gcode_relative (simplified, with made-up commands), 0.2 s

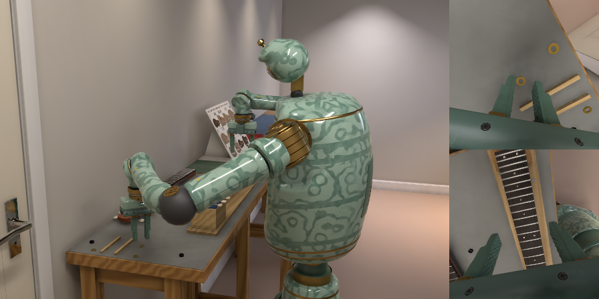R 339 -470 163, 0 0 -100, -100 1 0, 70. L 492 207 39, 0 1 -100, 76 65 0, 25. Base. Camera -90 1447 606, 25 -94 -22, -97 -26 1

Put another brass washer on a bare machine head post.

T2 G91 G1 X0.0 Y0.1 Z-2.3
